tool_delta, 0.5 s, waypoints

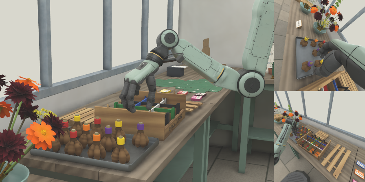R 16 317 1303, 0 100 0, -86 0 -51, 52, tips 19 21 149, 31 91 150, 8 91 150, -13 48 80. Base. Camera 467, 0 20 98, 100 -1 0

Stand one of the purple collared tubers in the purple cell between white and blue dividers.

R509502554500500502481t500509500i499488500m500490500r500500500 B500500501
